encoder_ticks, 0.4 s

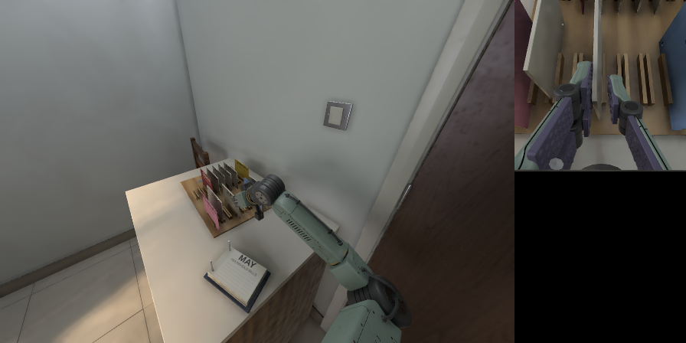R joints 45 67 -67 121 64 -74 19, 759 200 104, 51 56 -66, 74 -67 0, 14. Torso joints 618. Base. Camera 245 18 552, 85 17 -50, 20 -98 0
2562,2811,1283,3424,2776,1207,2259,14,618,0,0,2048

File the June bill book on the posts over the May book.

2562,2811,1283,3426,2776,1206,2260,0,618,0,0,2048
